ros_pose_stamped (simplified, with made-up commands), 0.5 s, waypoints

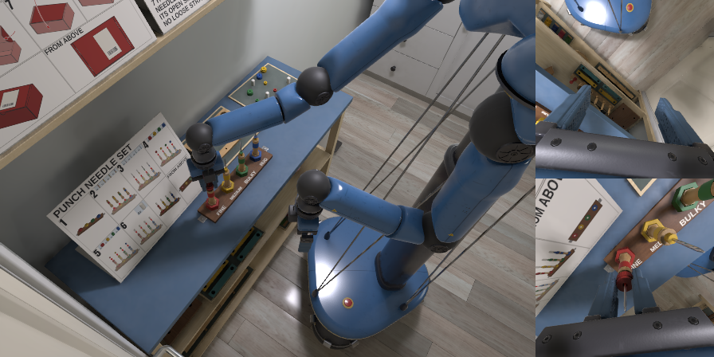R 625 -9 137, 0 -1 -100, -93 -36 0, 24. L 353 162 182, 0 0 -100, 0 100 0, 94. Base. Camera 472 628 1143, -2 -55 -84, -100 -1 3
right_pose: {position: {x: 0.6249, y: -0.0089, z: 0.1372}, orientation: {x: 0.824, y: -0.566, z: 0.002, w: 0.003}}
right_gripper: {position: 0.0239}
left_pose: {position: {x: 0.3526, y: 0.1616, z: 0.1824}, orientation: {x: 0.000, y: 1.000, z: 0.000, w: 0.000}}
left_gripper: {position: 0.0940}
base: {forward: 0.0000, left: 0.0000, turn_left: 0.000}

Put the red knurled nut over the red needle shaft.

right_pose: {position: {x: 0.6240, y: -0.0091, z: 0.1357}, orientation: {x: 0.436, y: -0.900, z: 0.003, w: 0.001}}
right_gripper: {position: 0.0007}
left_pose: {position: {x: 0.3533, y: 0.1615, z: 0.1826}, orientation: {x: 0.000, y: 1.000, z: 0.000, w: 0.000}}
base: {forward: -0.0001, left: -0.0001, turn_left: 0.000}
